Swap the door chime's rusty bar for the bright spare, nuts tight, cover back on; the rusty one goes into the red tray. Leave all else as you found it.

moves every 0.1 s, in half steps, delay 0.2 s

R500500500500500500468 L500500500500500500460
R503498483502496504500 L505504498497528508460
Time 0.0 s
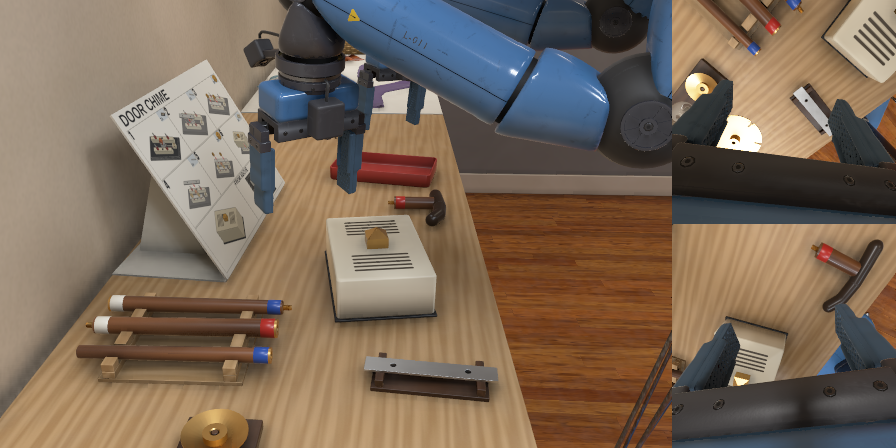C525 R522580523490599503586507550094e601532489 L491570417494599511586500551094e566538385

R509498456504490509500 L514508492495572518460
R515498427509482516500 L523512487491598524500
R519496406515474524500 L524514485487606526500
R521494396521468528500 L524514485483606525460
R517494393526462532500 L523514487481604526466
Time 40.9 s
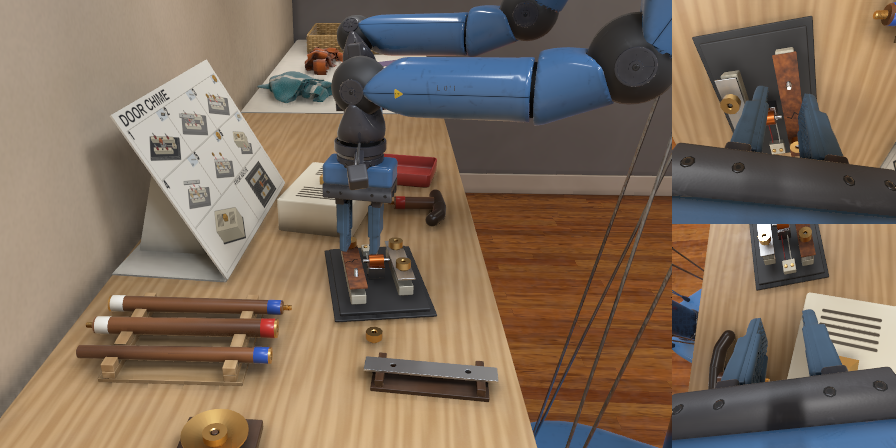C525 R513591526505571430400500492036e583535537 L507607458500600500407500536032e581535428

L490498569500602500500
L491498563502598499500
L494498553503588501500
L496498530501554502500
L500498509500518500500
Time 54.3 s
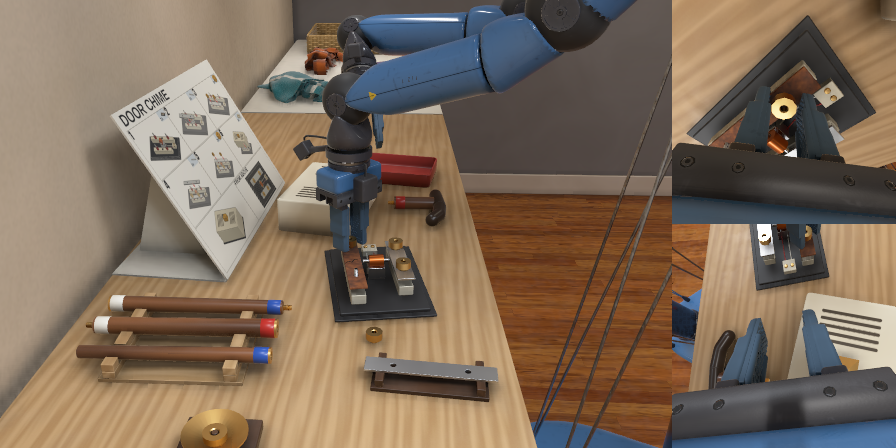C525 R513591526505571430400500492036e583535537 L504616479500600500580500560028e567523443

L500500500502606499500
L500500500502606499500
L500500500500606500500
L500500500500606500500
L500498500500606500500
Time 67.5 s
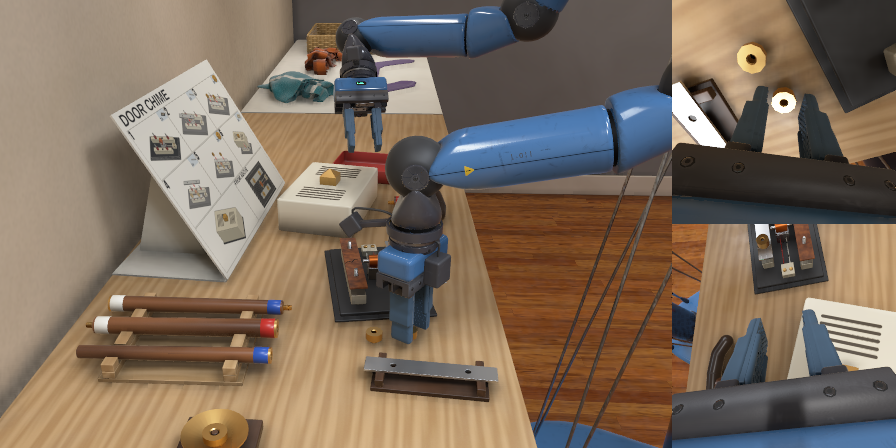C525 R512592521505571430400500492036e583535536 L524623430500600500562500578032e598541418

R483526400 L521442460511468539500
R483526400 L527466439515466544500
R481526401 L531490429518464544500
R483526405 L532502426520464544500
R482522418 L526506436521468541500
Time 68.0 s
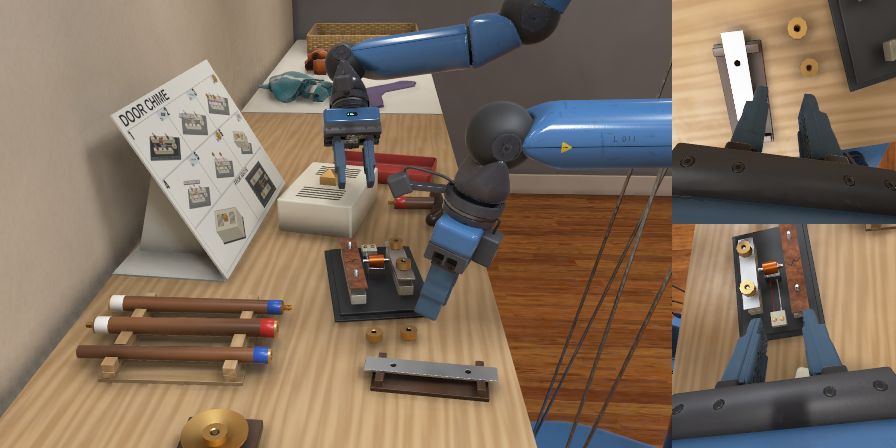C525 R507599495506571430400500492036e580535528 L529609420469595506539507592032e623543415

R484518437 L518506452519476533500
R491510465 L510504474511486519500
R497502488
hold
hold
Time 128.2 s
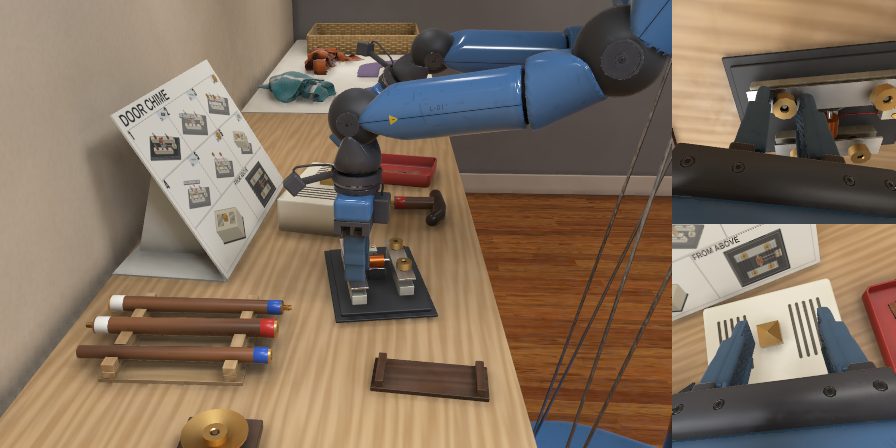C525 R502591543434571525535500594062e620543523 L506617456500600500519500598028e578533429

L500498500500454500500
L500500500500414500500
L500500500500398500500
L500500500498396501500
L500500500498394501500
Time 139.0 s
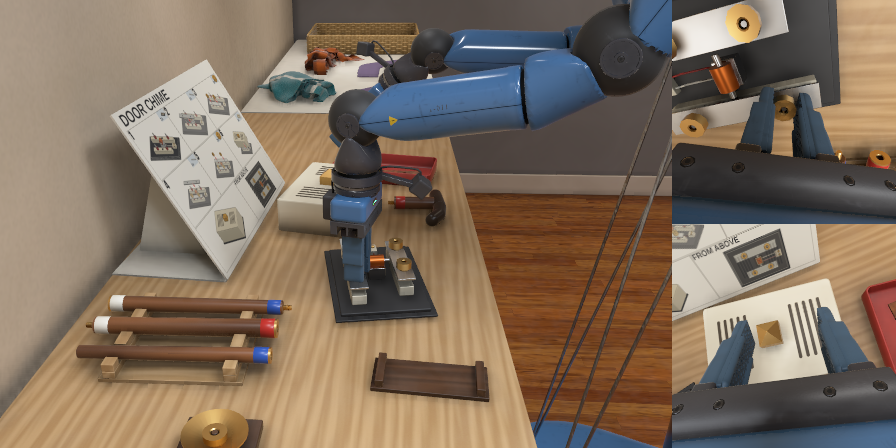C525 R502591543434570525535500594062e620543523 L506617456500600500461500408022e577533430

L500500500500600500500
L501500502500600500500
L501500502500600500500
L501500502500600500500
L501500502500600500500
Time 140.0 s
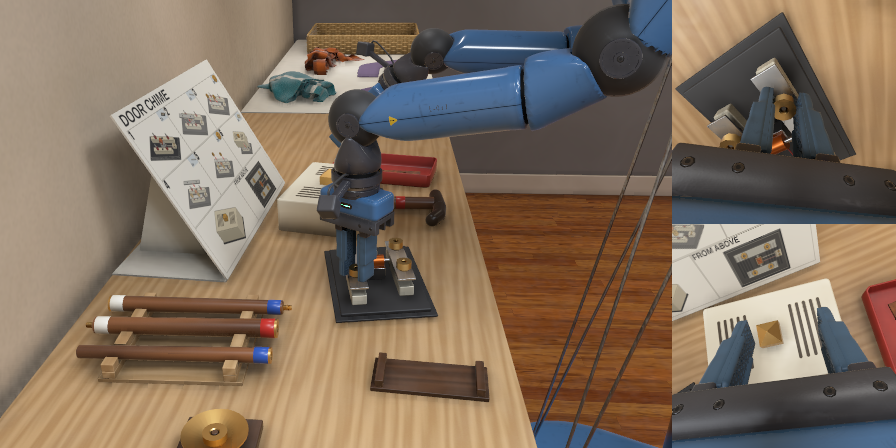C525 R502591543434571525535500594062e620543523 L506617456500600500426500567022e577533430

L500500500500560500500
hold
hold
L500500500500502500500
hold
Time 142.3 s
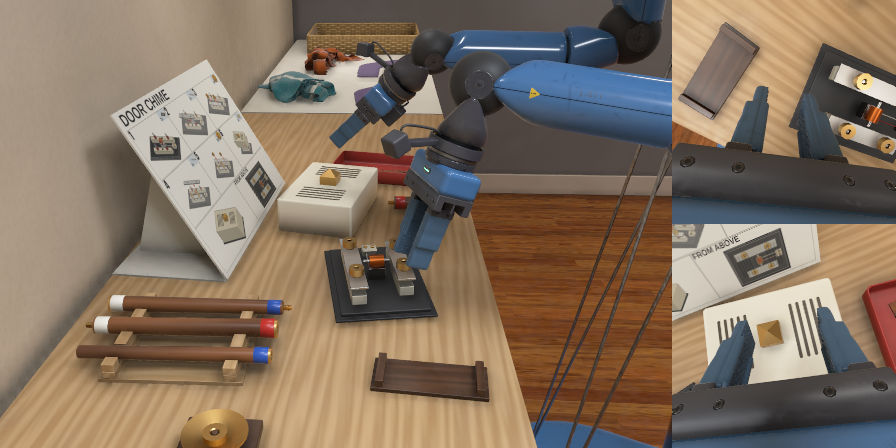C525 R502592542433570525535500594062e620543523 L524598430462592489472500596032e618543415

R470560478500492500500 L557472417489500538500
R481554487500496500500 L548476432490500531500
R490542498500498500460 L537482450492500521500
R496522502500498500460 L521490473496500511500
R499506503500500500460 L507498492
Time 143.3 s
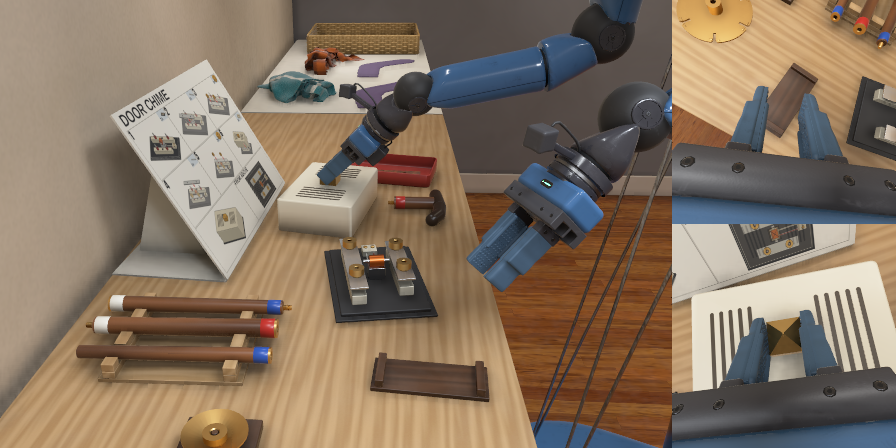C525 R494609538432571520529500596031e610543523 L540590407432571481472500596032e658533412

R500476500
R500452500
R499430498
R503420492500498500500
R508430465498494501500
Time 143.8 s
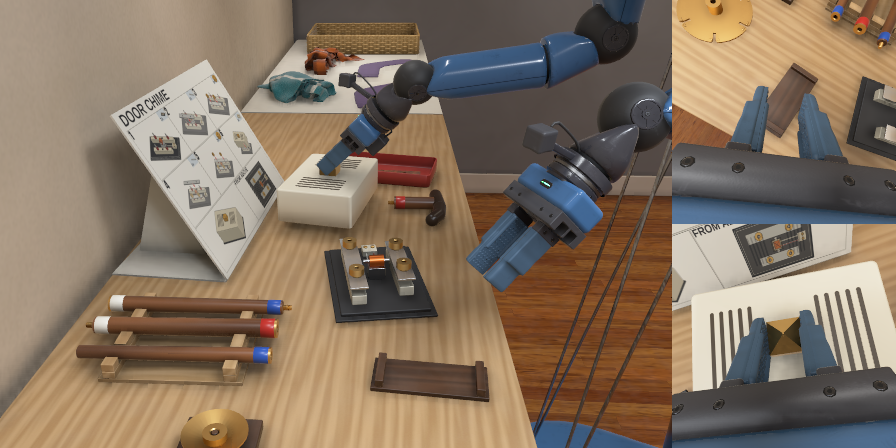C525 R494602538433571520529500596031e611543523 L540590407432571480472500596032e658533411

R516452433498490501500
R522476413501488502500
R522492404501486502500
R523500401500484500500
R525500401500484500500
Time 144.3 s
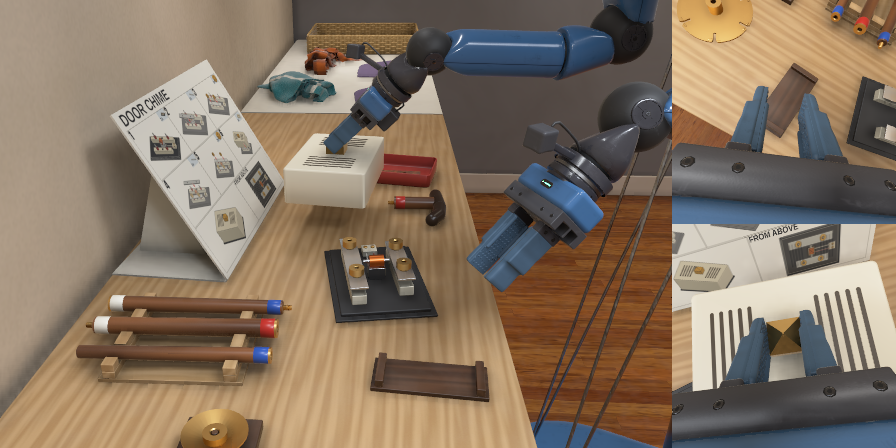C525 R498590522431571515521500598031e617543523 L540590407432571480472500596032e658533411

R526502402500484500500
R525500401498484501500
R527500400498484501500
R527500400500484500500
R525500401500484500500
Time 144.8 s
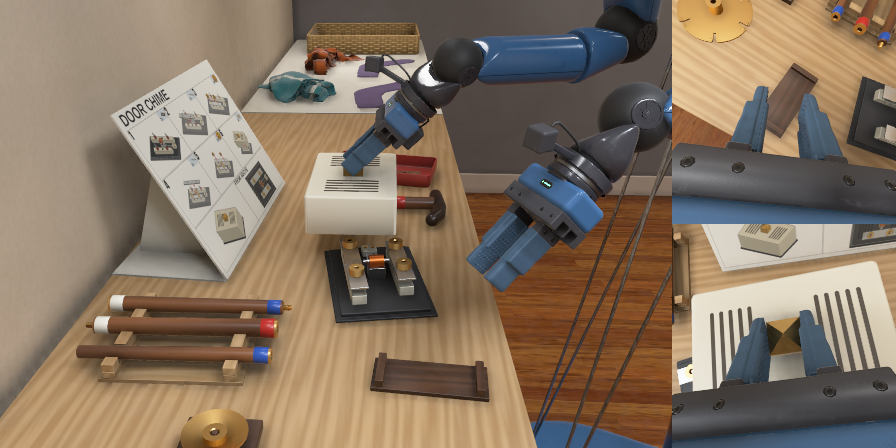C525 R505590495430571505507500600031e620543524 L540590407432571480472500596032e658533411

R524500403497484499500
R520500418497486499500
R516500438500490500500
R510500465
hold
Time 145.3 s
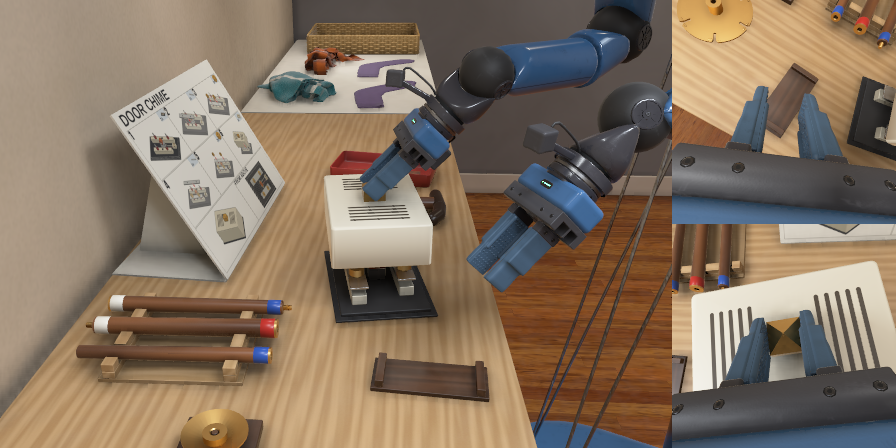C525 R511590471430571495494500600031e616543522 L540590407432571480472500596032e658533411

hold
hold
hold
R500528500500498500500
R500558500
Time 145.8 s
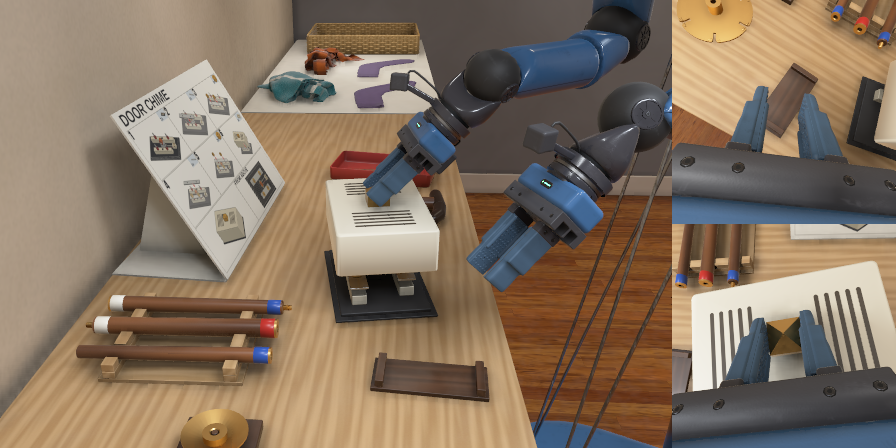C525 R512590468430571495492500600031e615543521 L540590407432571480472500596032e658533411

R500562500
R502550499
R503536501
R503520501
R502514499
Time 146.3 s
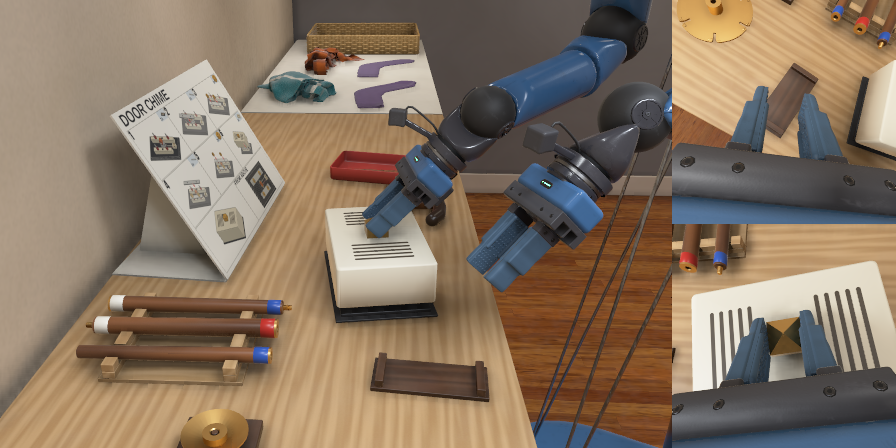C525 R512604468430571494491500600031e613543520 L540590407432571481472500596032e658533411

R502512499
R500506500
R500500500
hold
R503500501498500501500
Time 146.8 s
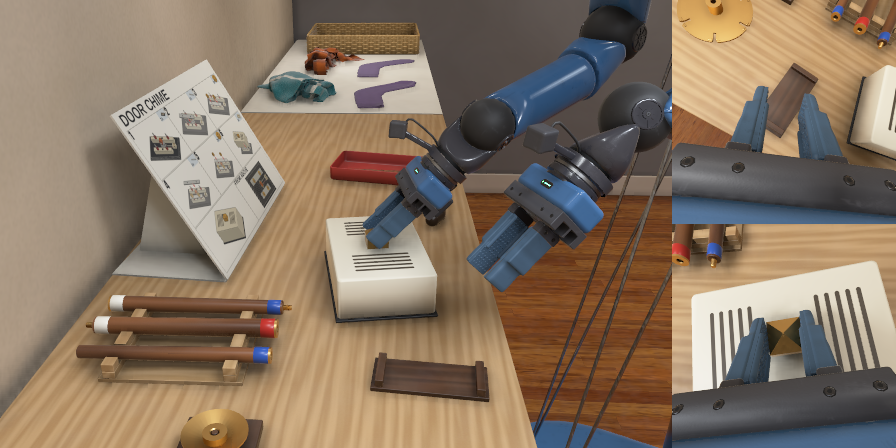C525 R512607468430571494491500600031e613543520 L540590407432571481472500596032e658533411

hold
hold
R500500500500500500525
hold
hold
hold
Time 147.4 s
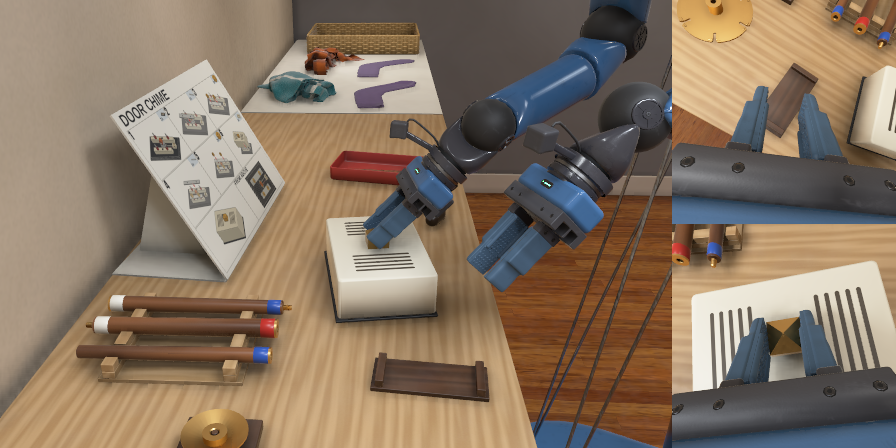C525 R512607468430571494491500600031e613543520 L540590407432571481472500596032e658533411

R500500500
hold
R502496499
R509478500
R519458502500500500524
R532442503
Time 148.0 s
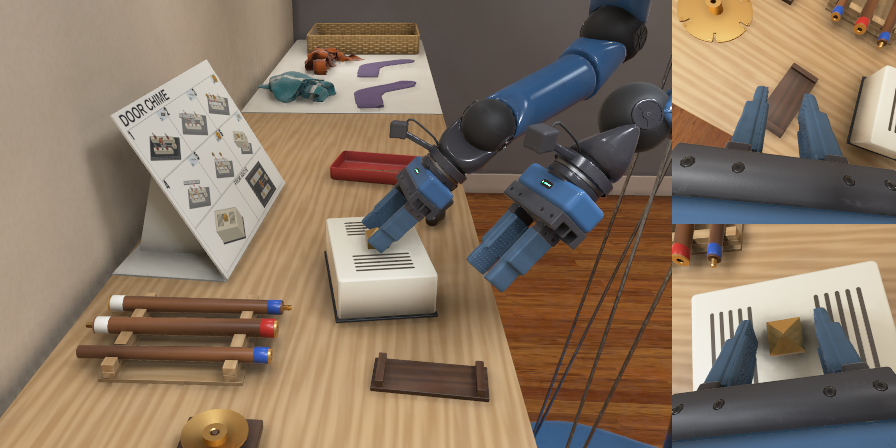C525 R512607468430571494491500600056e613543520 L540590407432571481472500596032e658533411

R544436504
R541444503
R532458503
R516478501
R503494501
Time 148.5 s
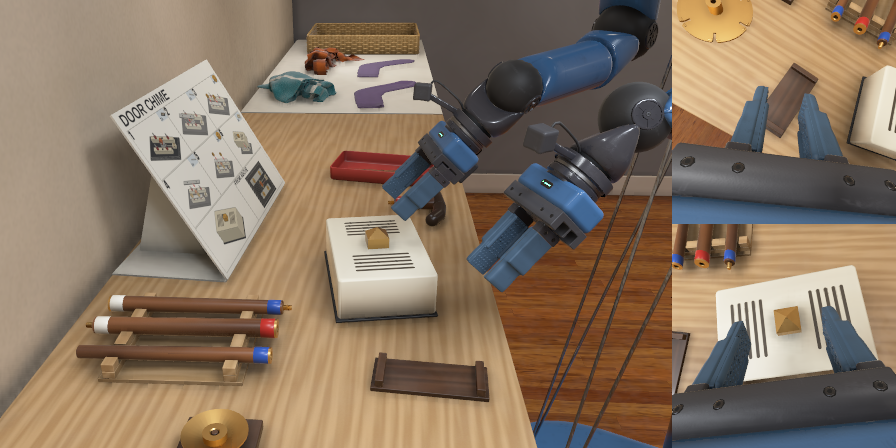C525 R521593469430571494491500600078e620543526 L540590407432571481472500596032e658533411

hold
hold
hold
hold
hold
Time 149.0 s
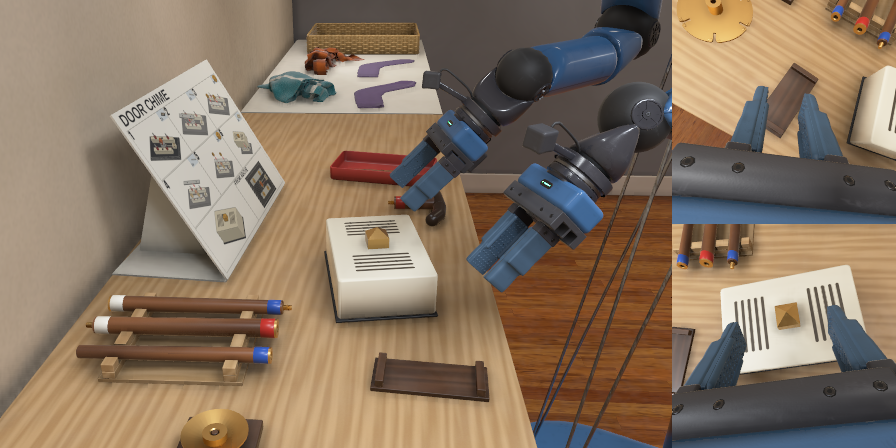C525 R523590469430571494491500600080e622543528 L540590407432571481472500596032e658533411

hold
hold
hold
hold
hold
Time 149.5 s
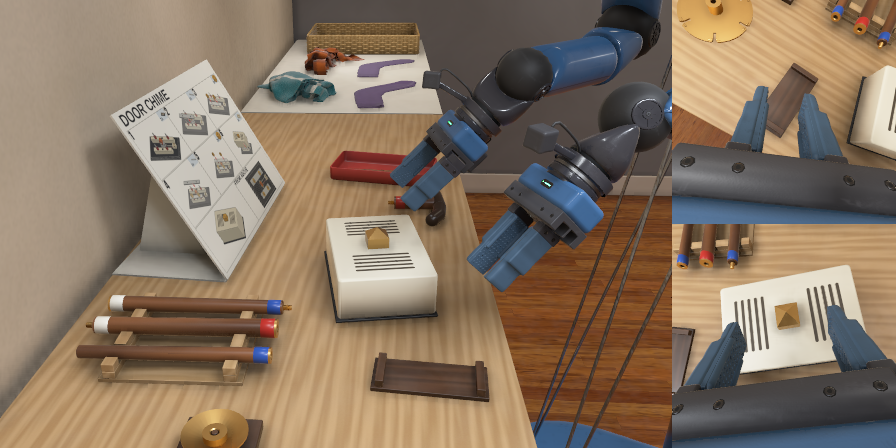C525 R523590469430571494491500600080e622543528 L540590407432571481472500596032e658533411

hold
hold
hold
hold
hold
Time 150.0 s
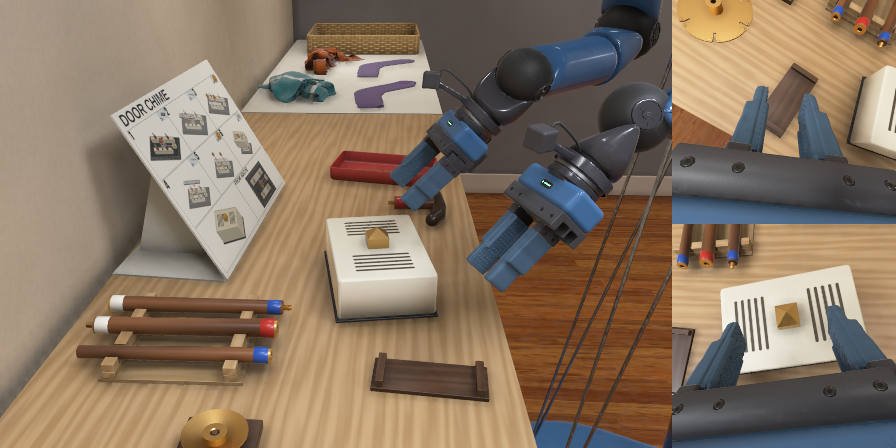C525 R523590469430571494491500600080e622543528 L540590407432571481472500596032e658533411

done
